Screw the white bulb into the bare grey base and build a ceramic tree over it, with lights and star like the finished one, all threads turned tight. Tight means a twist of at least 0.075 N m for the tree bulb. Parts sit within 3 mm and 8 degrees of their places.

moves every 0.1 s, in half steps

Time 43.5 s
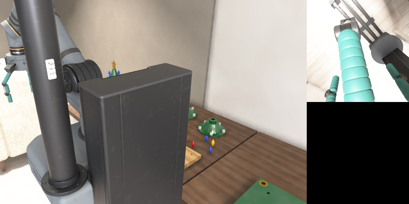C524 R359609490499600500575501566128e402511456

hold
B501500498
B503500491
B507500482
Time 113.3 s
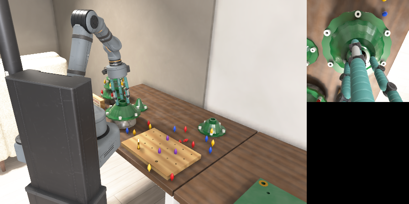C524 R455635546513599496519494402050e427529503

R498506499
R498506499
R498506499
R500506500
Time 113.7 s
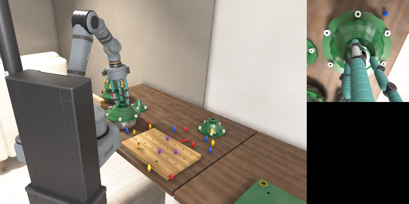C524 R454637546513599496519494402050e427529504

R500506500
R501506498
R499506497
R498504499
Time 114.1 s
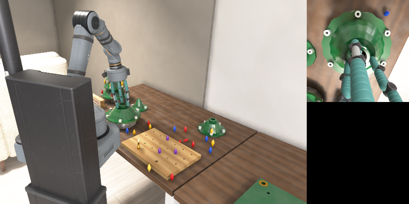C524 R454639546513599496519494402050e427530505

hold
hold
R502502501502500501515
hold
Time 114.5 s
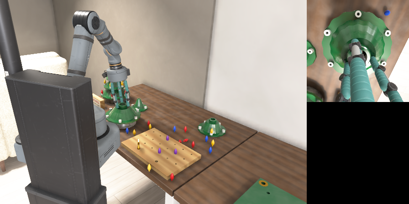C524 R454639546513599497519495402055e427530505

hold
hold
hold
hold
R501488498
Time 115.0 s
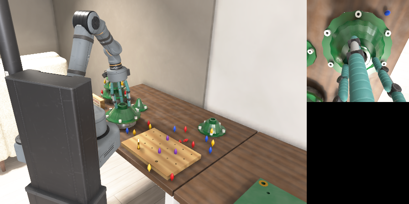C524 R454639546513599497519495402065e427530505

R507474494500502500500
R528464482500506500500
R551464464502512501464
R577476447503520503500
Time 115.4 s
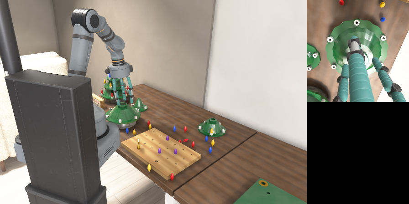C524 R460632542513599497514496401065e429527500

R596490433503524503500
R604504428503526503500
R606514429503526503500
R604520428503526503500
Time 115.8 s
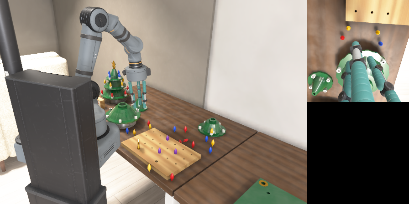C524 R483633527509600499495499400036e440526495

R604524428501526503500
R604526428501526503500
R604530428503526503500e583522491
R604532430504526502500e589526487
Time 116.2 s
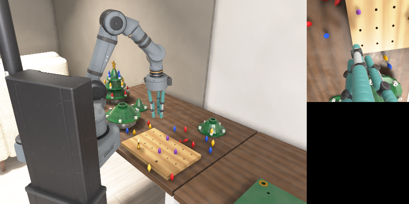C524 R506639511505600499476500403029e459529494

R602532429502526501500
R604534430502524501500
R601538431501524503500
R590534437501522503500
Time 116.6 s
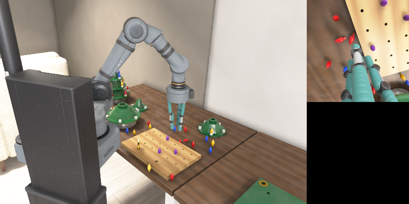C524 R528646496502600500458501409029e481536489

R579530446500520500500
R565526457501516498500
R550522467500512500500
R533514480500508500500
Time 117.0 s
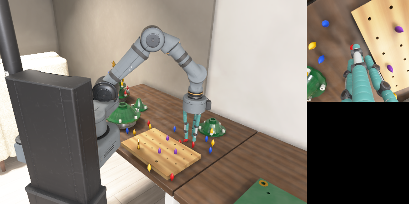C524 R543652486500600500447500415029e496542483

R520508489501506498500
R509504495
hold
hold
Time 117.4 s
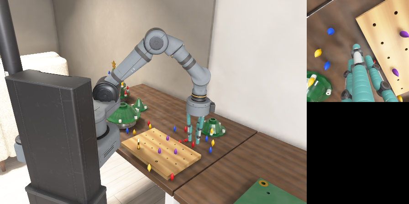C524 R546654484501600501444501417029e499544482

hold
R499510502
R499522502
R500530500
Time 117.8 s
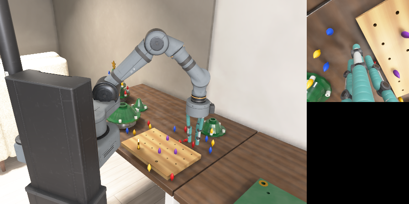C524 R546656484501600501444501417029e500545482

R500532500
R500526500
R500518500
R500510500
